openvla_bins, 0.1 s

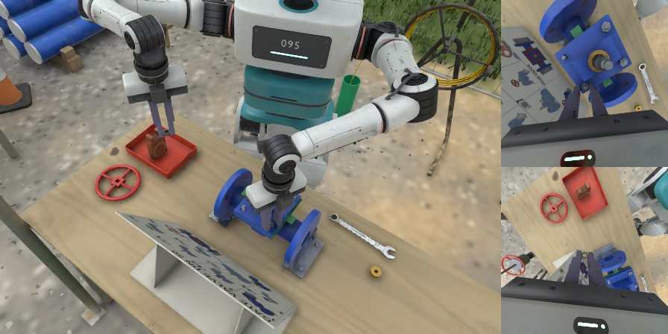R -210 -93 901, -2 63 78, 95 -23 21, 16. L 52 137 904, -3 63 78, 87 -37 33, 23. Base. Camera 962, 3 -63 -78

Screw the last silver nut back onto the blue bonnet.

128 128 128 128 128 128 1 128 129 130 128 118 115 46 128 128 128
